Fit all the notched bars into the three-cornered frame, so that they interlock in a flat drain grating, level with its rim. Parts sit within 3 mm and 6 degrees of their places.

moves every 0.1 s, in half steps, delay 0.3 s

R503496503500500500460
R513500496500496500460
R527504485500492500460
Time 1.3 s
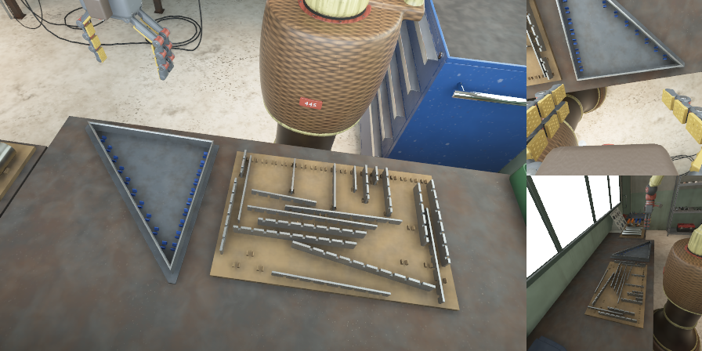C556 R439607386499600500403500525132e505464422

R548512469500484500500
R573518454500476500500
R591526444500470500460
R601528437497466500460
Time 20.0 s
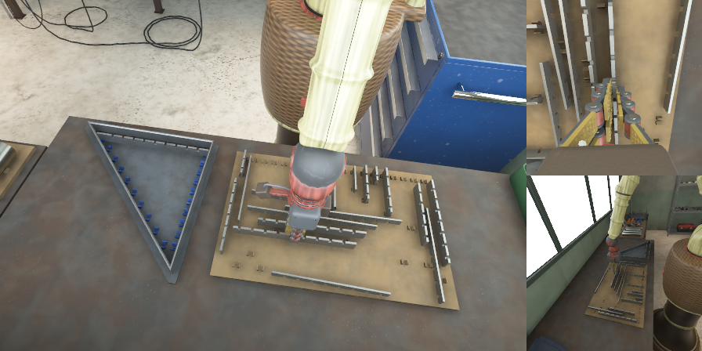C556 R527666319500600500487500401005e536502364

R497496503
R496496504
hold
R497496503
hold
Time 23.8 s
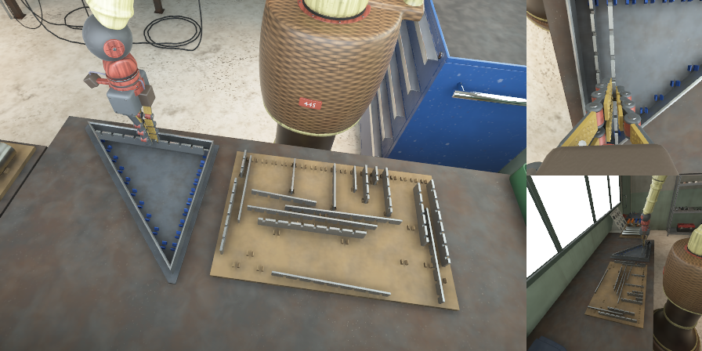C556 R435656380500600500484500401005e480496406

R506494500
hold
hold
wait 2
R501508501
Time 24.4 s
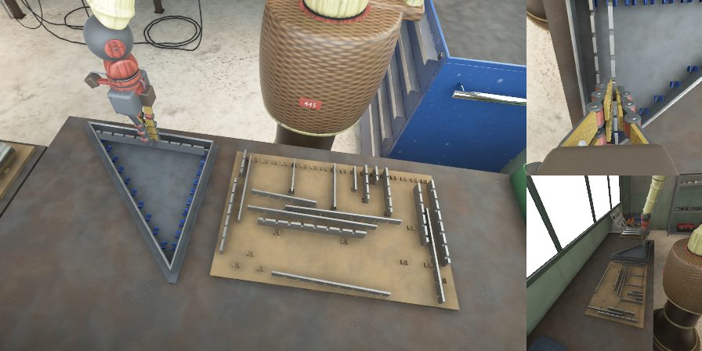C556 R435656380500600500484500401005e481495406

R503520500
R503526500
R500522500
R501520501
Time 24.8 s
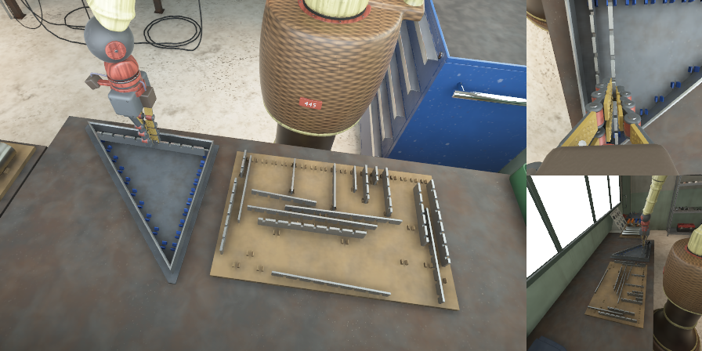C556 R435658380500600500484500401005e480496406

R501518501
R504514501
R504510501
R503506500
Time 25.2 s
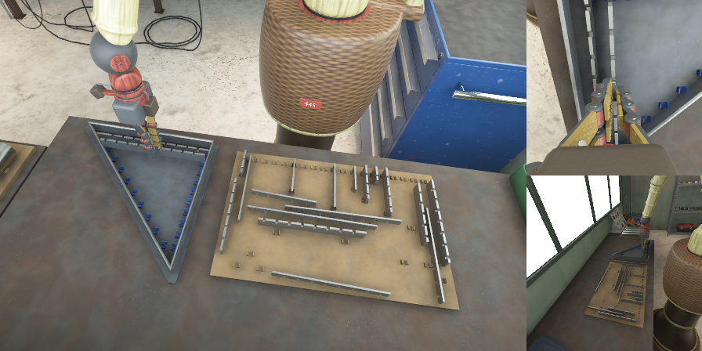C556 R435664379500600500484500401005e478501405

R504506501500500500510
R504502501500500500506
R504498501500500500500
hold
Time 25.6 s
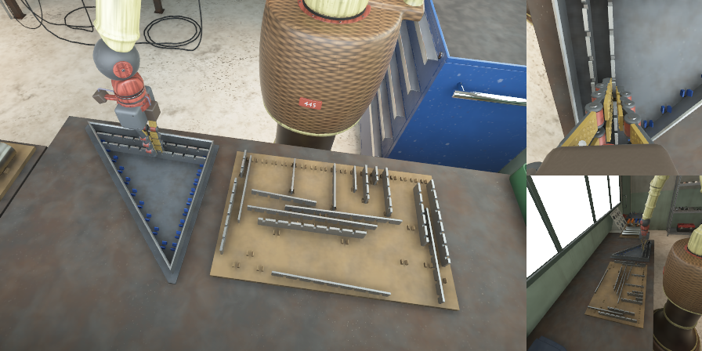C556 R435667379500600500484500401005e476504404

hold
hold
hold
hold
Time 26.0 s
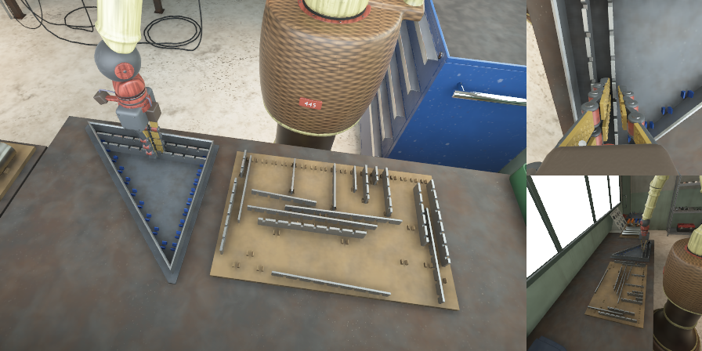C556 R436667379499600500484500401012e476504403

R503486503
R501476501
R501468501
R504466499
R516462493
R531462486
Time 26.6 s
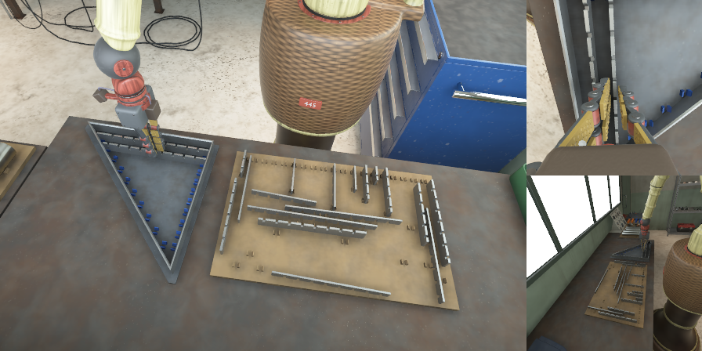C556 R436665379500600500484500401012e477503404

R553468474
R577478461
R597486450
R609492443500498500500
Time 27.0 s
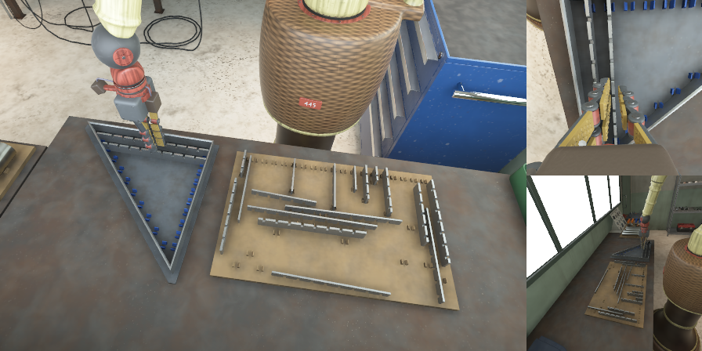C556 R439658378499600500484500401012e481497404

R617496442
R618498440
R618498440499498499500
R615496440
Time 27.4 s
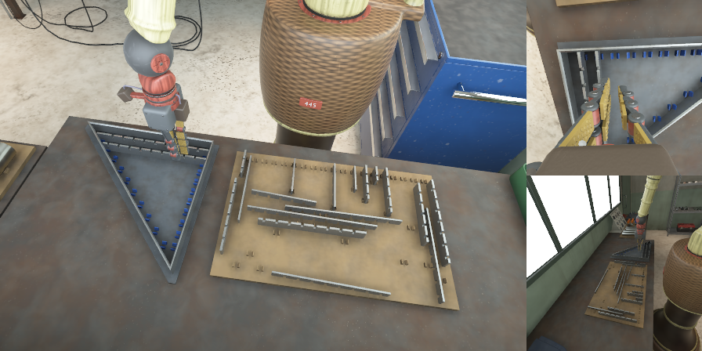C556 R458655367499600500484500401012e493491397

R617496442
R617498439500498497500
R618498437
R617498439497498497500
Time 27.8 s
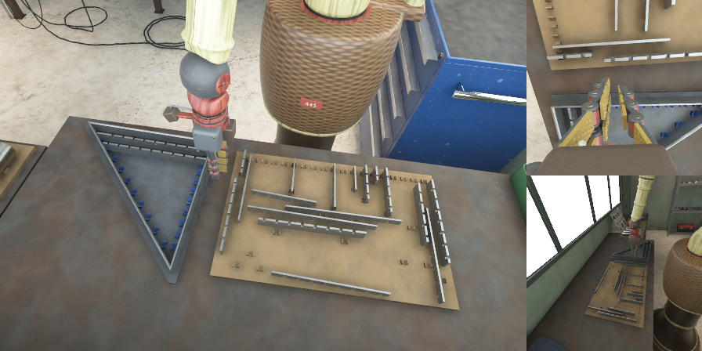C556 R483655354498600500485500401012e508489387

R617498439497498497500
R612498440
R601500446
R585502456
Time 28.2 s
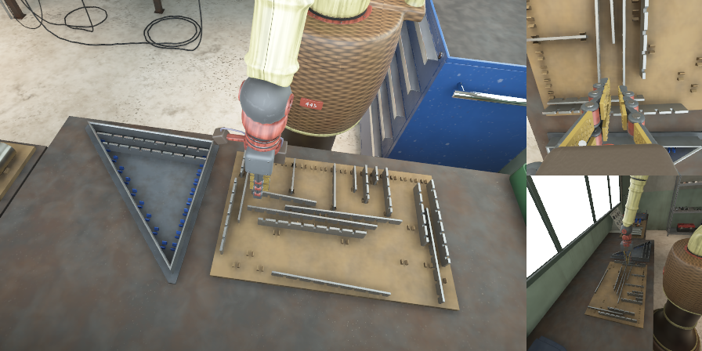C556 R509655341499600500487500401012e524489378

R563504467
R543508475
R524514487
R511514494
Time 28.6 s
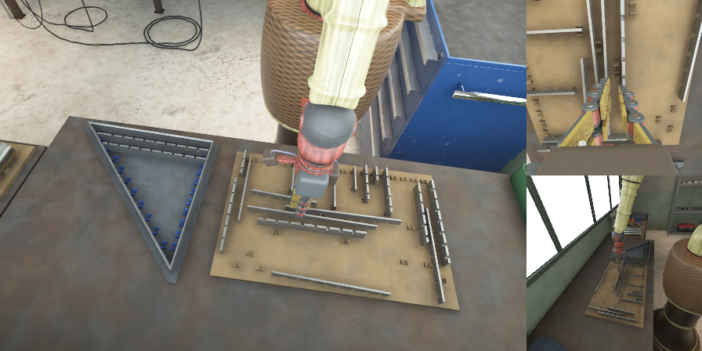C556 R531656330499600500487500401012e539491372

R503508500
hold
hold
hold
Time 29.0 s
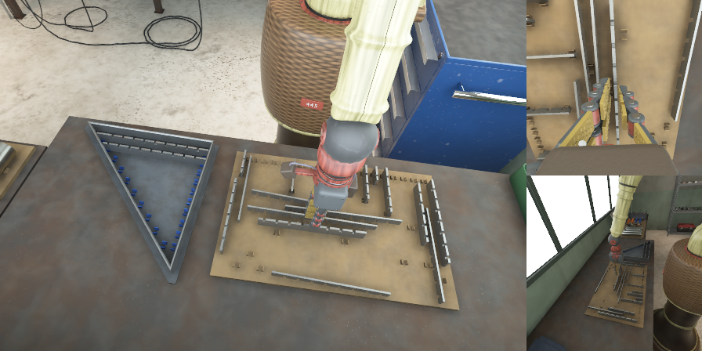C556 R538659326500600500487500401012e543494369

hold
R496498501
R494498503
hold
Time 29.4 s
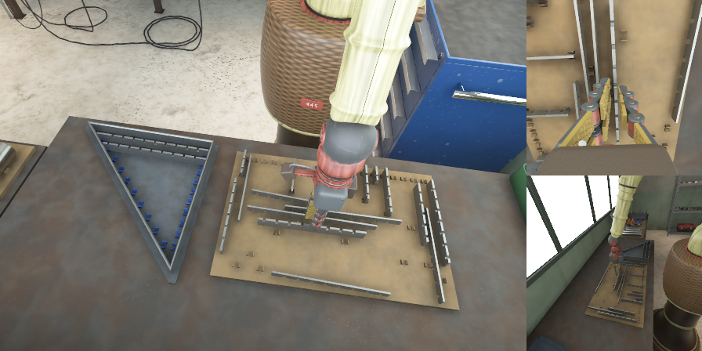C556 R538659326500600500487500401012e543494369

hold
hold
R499506501500498500500
R497514500
R497520500
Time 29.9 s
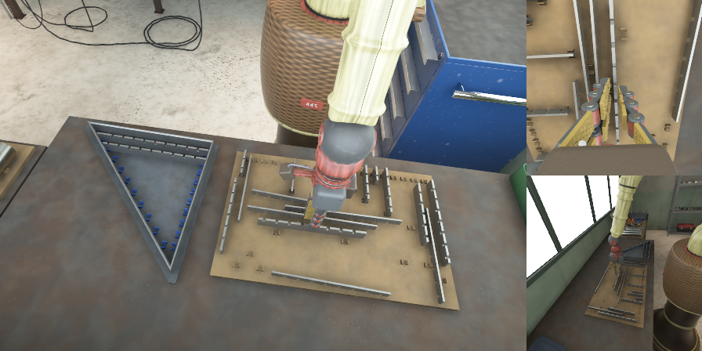C556 R538660326500600499487499401012e542494369

R497520500499500501500
R500518503
R500510503
hold
